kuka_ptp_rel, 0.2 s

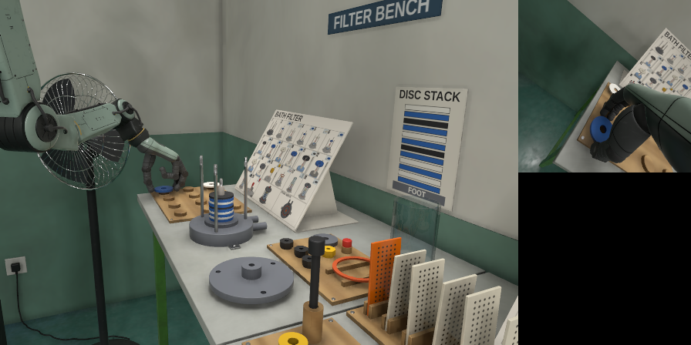R joints -86 5 92 -30 -75 56, 205 494 23, 0 -1 -100, 85 53 0, 58, tips 19 17 149, 31 95 150, 8 95 150, -14 49 80. Torso joints 769. Base. Camera 657 -651 353, -13 97 -23, 99 13 1

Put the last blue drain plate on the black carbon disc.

PTP_REL {A1 -0.03, A2 0.18, A3 -0.46, A4 -0.05, A5 0.20, A6 0.16}
GRIP(46.4)
SET_thumb({thumb_x -0.5, thumb_y 1.6, thumb_z 0.0})
SET_index({index_x 0.0, index_y -1.8, index_z 0.0})
SET_middle({middle_x 0.0, middle_y -1.9, middle_z 0.0})
